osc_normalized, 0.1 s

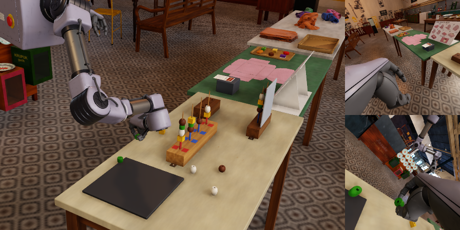R 283 -278 98, 30 34 -89, -8 94 33, 7, tips 14 30 124, 22 61 125, 5 43 65, -12 42 58, -27 38 53. L 549 400 333, 4 -37 -93, -97 -23 6, 18, tips 15 -24 124, 22 -69 126, 5 -44 74, -11 -40 66, -27 -38 59. Base. Camera -579 -1373 857, 62 65 -43, 74 -67 6

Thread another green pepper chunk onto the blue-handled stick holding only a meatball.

[0.054, -0.023, 0.058, 0.054, 0.073, -0.074, 1.00, 0.000, 0.000, 0.000, 0.000, 0.000, 0.000, 0.000, 0.000, 0.000, 0.000, 0.000, 0.000, 0.000, 0.000, 0.000, 0.000, 0.000, 0.000, 0.000, 0.000, 0.000, 0.63, 0.000, 0.000, 0.000, 0.000, 0.000, 0.000, 0.000, 0.000, 0.000, 0.000, 0.000, 0.000, 0.000, 0.000, 0.000, 0.000, 0.000, 0.000]
